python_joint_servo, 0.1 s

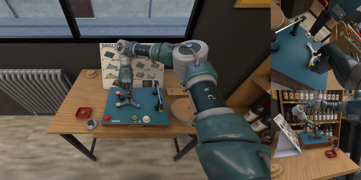R joints 99 21 -113 58 -46 104 48, 554 -105 909, 0 -1 -100, -97 23 0, 26, tips 15 18 125, 15 75 125, 7 44 74, -10 40 66, -22 39 59. Torso joints 620. Base. Camera 133 -24 1343, 68 -18 -71, -26 -97 0
arm.servo_j([1.731, 0.361, -1.965, 1.007, -0.802, 1.822, 0.839])
arm.gripper.move(0.026)
arm.move_thumb(0.015, 0.018, 0.125)
arm.move_index(0.015, 0.075, 0.125)
arm.move_middle(0.007, 0.044, 0.074)
arm.move_ring(-0.010, 0.040, 0.066)
arm.move_little(-0.022, 0.039, 0.059)
torso.move(0.620)
base.move(0.000, 0.000, 0.000)

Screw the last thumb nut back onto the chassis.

arm.servo_j([1.755, 0.346, -1.967, 1.118, -0.901, 1.891, 0.647])
arm.gripper.move(0.027)
arm.move_middle(0.006, 0.044, 0.074)
arm.move_ring(-0.010, 0.040, 0.065)
arm.move_little(-0.021, 0.039, 0.059)
